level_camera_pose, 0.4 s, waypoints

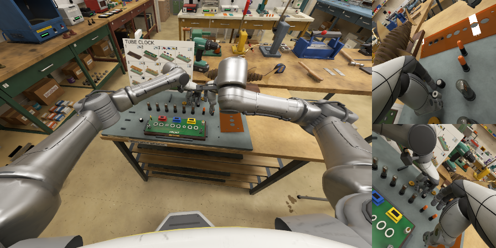R 102 394 441, 0 100 0, -6 0 100, 60, tips 13 14 134, 25 90 135, 6 89 135, -11 91 131. L 45 515 597, 0 100 0, -92 0 -38, 12, tips 15 -31 135, 17 -71 135, 7 -47 80, -11 -43 71. Base. Head -4 50. Camera 554, 0 77 64, 100 0 0
R525599360500600500494500600060t500500500i500500500m500500500r500500500 L511629399500600500408500462012t500500500i500500500m500500500r500500500 B500500500 E500500

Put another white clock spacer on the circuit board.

R525599360500600500494500600061t500498500m500501500 L511629399500600500408500462002t501492500i500506500
